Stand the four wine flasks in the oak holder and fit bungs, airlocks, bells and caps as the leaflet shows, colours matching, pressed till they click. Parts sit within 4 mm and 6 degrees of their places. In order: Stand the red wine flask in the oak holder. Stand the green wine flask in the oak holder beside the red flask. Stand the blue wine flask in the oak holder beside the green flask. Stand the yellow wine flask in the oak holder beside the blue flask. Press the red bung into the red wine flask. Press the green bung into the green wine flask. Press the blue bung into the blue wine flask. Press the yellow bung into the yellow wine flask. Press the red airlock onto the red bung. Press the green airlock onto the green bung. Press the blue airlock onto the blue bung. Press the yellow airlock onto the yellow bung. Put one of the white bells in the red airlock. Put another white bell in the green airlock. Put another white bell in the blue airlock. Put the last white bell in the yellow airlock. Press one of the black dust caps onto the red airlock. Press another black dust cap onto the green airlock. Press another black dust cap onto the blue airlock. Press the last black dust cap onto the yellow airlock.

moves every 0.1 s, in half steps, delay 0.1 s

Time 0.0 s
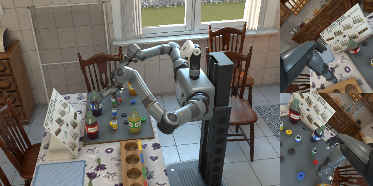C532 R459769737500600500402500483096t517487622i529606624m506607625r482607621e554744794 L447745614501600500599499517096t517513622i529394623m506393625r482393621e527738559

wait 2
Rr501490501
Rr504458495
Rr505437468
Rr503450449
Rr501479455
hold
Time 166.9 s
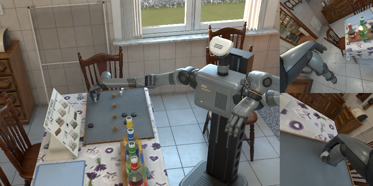C532 R403821752500600500407500537011t517531623i525559624m506559624r487540564e511768716 L600717521500600500578500562096t517513622i529394623m506393625r482393621e698707561

R501488484500498500500r500500497
R503474468500494500500t502515495r500500497
R505462441500488500500
R508456414500484500500r500501497e527518522
R507452397500480500500t502517495i499490497
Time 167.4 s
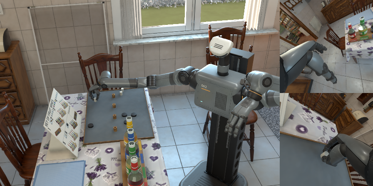C532 R403815742500600501405500531011t517531623i525559625m506559624r487540559e516772720 L600717521500600500578500562096t517513622i529394623m506393625r482393621e698707561

R507450390499478498500t502519494i499489496m500492497
R506448388499476498500t502520493m500491496r500501499
R506446388497474500500t503519494
R506444388497472500500t503517494m500492496r500501499
R509442388499470498500t503517495i499490497
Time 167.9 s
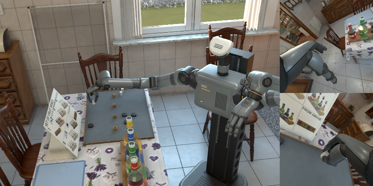C532 R405802716500600501401500513011t516532623i525559625m506559624r487542557e517774720 L600717521500600500578500562096t517513622i529394623m506393625r482393621e698707561

R513442390499470498500t503516495m500492497
R514442389499468498500
R520444390499468498500i499491496m500493497
R525444391498468501500t502515496
R531448392498468501500t502514496i499492497m500494497
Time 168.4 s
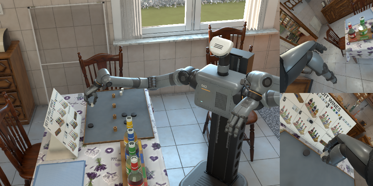C532 R410786683500600501402500481011t516531623i525559625m506559624r486543556e512771715 L600717521500600500578500562096t517513622i529394623m506393625r482393621e698707561

R535450391499468498500e480484480
R541454392499468498500t503516495e480484480
R543458395499468498500
R548460394499468498500
R551460394499470498500i499490497m500493497
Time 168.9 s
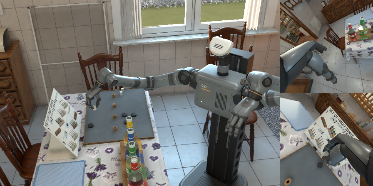C532 R420773653500600501412500453011t516531623i525559625m506559624r486543556e506768708 L600717521500600500578500562096t517513622i529394623m506393625r482393621e698707561

R553464395497470500500t502513496i499492497m500494498
R556466395498468501500t503515496i499491497
R559470395500468500500t502513496i499492497
R560470397499470498500t503515495i499491497m500494497
R562472396499472498500
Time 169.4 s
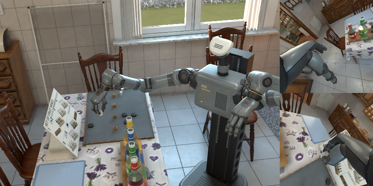C532 R435764625500600501429500430011t516531623i525559625m506559624r486543556e501765697 L600717521500600500578500562096t517513622i529394623m506393625r482393621e698707561

R563474395497472500500t502512497i499492498m500495498
R565476396497474500500t502510498i500493498m500496499
R566478398499474498500t502511497m500495498
R566478398500476500500t502510497m500496498
R566482398500476500500i500494497
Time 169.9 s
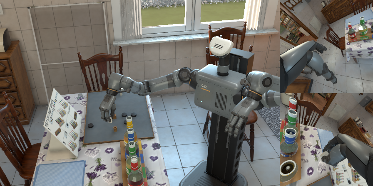C532 R452758596500600501449501414012t516531623i525559625m506559624r486543556e497761680 L600717521500600500578500562096t517513622i529394623m506393625r482393621e698707561

R566484398497478500500t502509498i500494498m500497499
R566484398497478500500t502511497m500496499
R569486398498480501500i499493498m500496498
R567490402500482500500t501512496
R559494413500486500500t502514496i499492497m500495497
